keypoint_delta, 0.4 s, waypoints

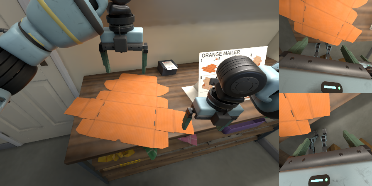R 218 349 196, 1 100 -2, 100 -1 -4, 110. L -46 201 327, 0 100 0, 100 0 -3, 110. Base. Camera 1319, 0 69 72, 100 0 0

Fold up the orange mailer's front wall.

R479506491514500502488500502 L500515509498500484502500518
